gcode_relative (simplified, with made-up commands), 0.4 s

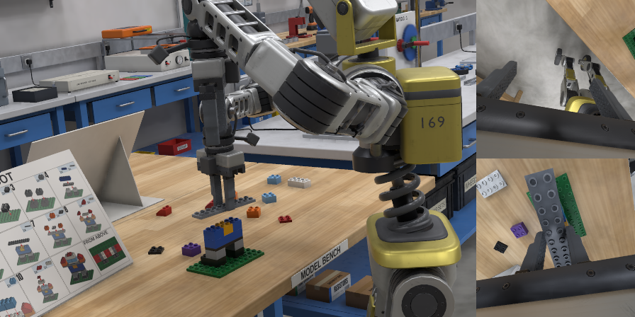R 363 -114 134, 0 0 -100, -72 69 0, 31. L 311 290 380, 0 0 -100, 0 -100 0, 110. Base. Camera 144 1558 628, 10 -97 -23, -99 -9 -8

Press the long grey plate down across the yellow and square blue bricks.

T1 G91 G1 X4.1 Y12.4 Z-18.7 A-0.2 B0.2 C8.8 S20.5
